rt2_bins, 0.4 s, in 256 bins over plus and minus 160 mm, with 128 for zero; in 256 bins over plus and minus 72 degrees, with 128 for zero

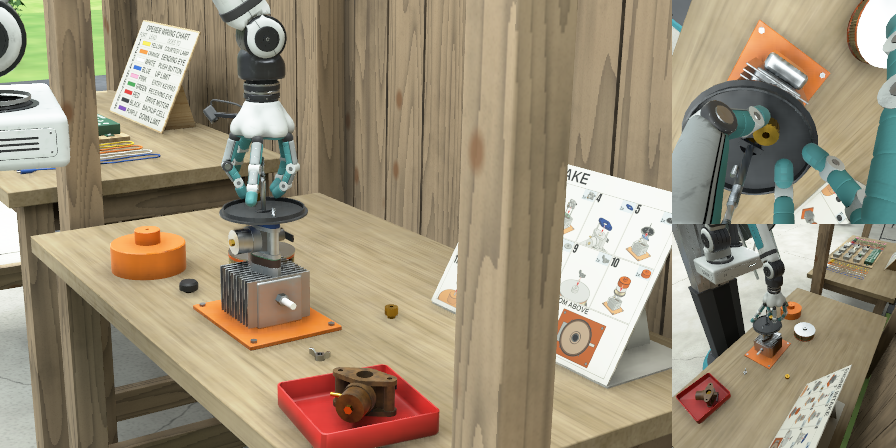R 485 -2 960, 0 0 -100, 99 -13 0, 40, tips 0 -34 149, 108 -35 133, 15 21 147, -15 20 147, -105 -34 136. Base. Camera 32 -1671 1395, 32 91 -28, 94 -33 0

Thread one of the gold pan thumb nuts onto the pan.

0 124 104 128 128 128 128 200 128 129 128 129 127 127 128 128 128 128 128 128 126 127 126 128 128 128
